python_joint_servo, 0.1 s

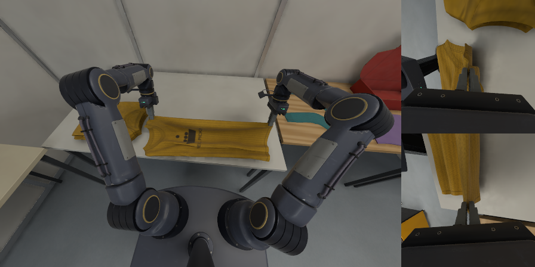R joints 16 44 17 65 -31 93 -84, 510 -311 123, -35 0 -94, 94 2 -35, 4. L joints 2 41 -10 70 -15 87 -93, 493 314 122, -35 0 -94, 94 1 -35, 4. Torso joints 469. Base. Head 6 56. Camera 44 7 671, 55 6 -83, 10 -100 0
right.servo_j([0.276, 0.776, 0.295, 1.140, -0.545, 1.627, -1.474])
right.gripper.move(0.004)
left.servo_j([0.029, 0.718, -0.183, 1.225, -0.269, 1.514, -1.623])
left.gripper.move(0.004)
torso.move(0.469)
base.move(0.000, 0.000, 0.000)
head.move(0.099, 0.979)

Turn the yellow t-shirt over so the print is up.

right.servo_j([0.267, 0.856, 0.284, 1.054, -0.560, 1.625, -1.488])
right.gripper.move(0.000)
left.servo_j([0.047, 0.797, -0.178, 1.145, -0.265, 1.510, -1.630])
left.gripper.move(0.000)
